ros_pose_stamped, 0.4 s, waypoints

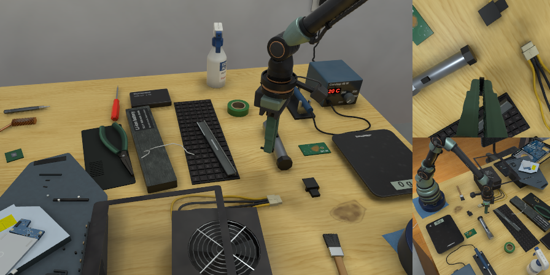R 388 -36 73, -1 0 -100, -11 99 0, 5. Camera 157 569 582, 44 -66 -61, -83 -56 2
pose: {position: {x: 0.3882, y: -0.0362, z: 0.0730}, orientation: {x: 0.053, y: -0.999, z: -0.001, w: 0.007}}
gripper: {position: 0.0048}

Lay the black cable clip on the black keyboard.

pose: {position: {x: 0.4719, y: 0.0241, z: 0.0673}, orientation: {x: 0.048, y: -0.999, z: -0.003, w: 0.004}}
gripper: {position: 0.0001}
